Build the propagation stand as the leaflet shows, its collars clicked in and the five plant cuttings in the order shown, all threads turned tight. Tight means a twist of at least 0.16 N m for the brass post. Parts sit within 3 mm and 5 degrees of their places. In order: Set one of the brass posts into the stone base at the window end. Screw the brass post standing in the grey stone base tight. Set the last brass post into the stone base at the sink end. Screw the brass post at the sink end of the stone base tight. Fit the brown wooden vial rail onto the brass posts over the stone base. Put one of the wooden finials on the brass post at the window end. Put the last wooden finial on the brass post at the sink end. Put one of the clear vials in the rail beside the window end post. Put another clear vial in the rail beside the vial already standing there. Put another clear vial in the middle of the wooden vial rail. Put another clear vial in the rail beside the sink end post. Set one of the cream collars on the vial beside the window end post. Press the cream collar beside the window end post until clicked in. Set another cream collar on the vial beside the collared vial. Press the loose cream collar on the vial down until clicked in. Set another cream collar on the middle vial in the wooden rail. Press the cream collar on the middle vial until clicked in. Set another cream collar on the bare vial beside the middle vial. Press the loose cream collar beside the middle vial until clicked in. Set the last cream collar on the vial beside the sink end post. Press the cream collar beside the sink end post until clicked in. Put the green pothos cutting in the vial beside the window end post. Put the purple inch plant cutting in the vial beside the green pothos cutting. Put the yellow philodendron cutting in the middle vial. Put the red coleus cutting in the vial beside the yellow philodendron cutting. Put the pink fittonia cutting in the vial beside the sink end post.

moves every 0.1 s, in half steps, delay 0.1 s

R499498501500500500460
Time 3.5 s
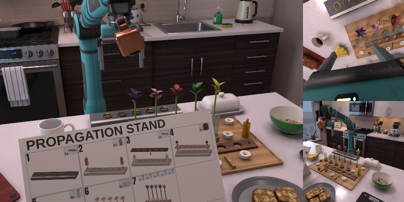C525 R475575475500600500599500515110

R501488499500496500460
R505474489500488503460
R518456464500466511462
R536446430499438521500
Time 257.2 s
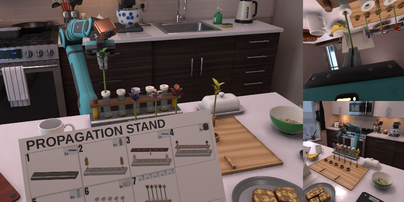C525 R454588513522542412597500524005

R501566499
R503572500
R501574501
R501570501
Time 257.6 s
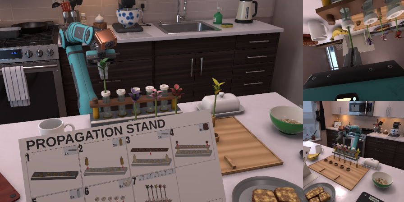C525 R454598513522542412597500524005

R500558500
R501544499
R501530499
R501518499
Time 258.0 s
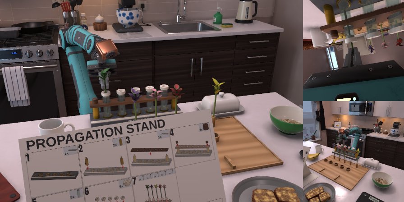C525 R454608513522542412597500524005

R500510500
hold
hold
hold
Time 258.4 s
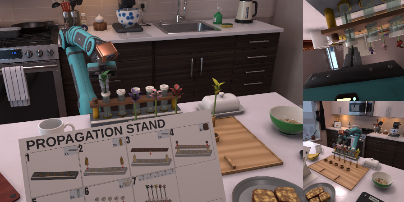C525 R454609513522542412597500524005

R501502499501500501516
hold
hold
hold
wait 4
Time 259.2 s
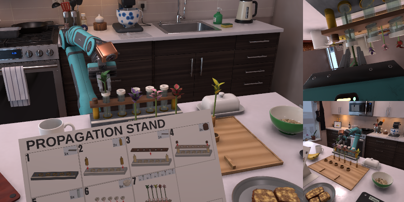C525 R454610513522542412597500524021

R501498501
R499498510
R495498523
R487494554500498500500
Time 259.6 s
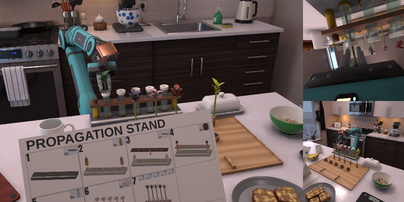C525 R454610513521543412597500524021

R481486581500496500503
R480466588500488500500
R482446580500482500500
R489434564500476500500
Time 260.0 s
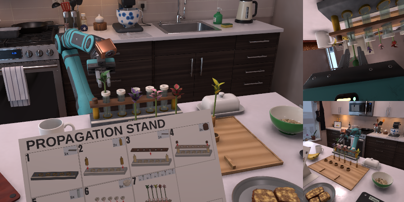C525 R452608524523542412597500526024

R497434541500476500500
R500438520500478500500
R504446498500482500500
R504448490500482500500
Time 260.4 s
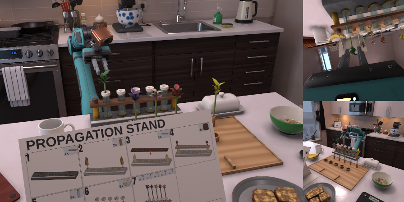C525 R450598532534543416593500538024

R504450487500484500500
R503450489500482500500
R501450487500482500500
R499450475500480500500
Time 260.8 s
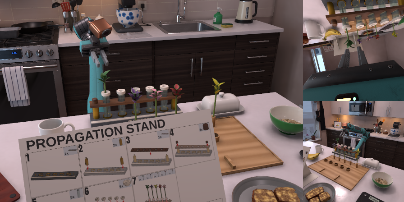C525 R451590531542543420589500546024

R499444460500476500500
R497442445500472500500
R497442436499468499500
R494460414499462499500
